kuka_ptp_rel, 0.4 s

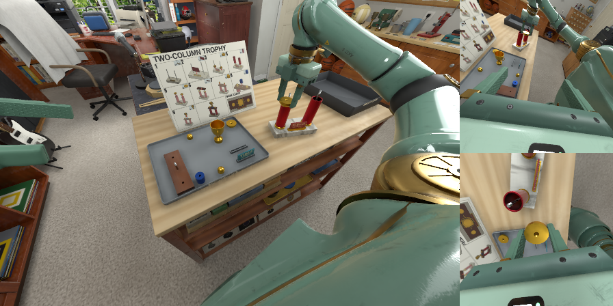R joints 79 78 -46 102 148 -145 -10, 441 -467 187, 1 1 -100, -100 0 -1, 45. L joints 71 32 -26 112 -94 96 -45, 429 58 327, -17 -92 -36, -98 12 15, 110. Torso joints 245. Camera 170 -45 456, 54 -38 -76, -58 -82 0

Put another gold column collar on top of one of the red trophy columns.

R: PTP_REL {A1 12.10, A2 3.63, A3 -8.19, A4 -14.84, A5 3.16, A6 -7.34, A7 -11.76}
R: GRIP(34.6)
L: PTP_REL {A1 0.21, A2 -0.01, A3 0.08, A4 0.03, A5 0.05, A6 0.06, A7 0.15}
SET_torso({t1 -1.2})
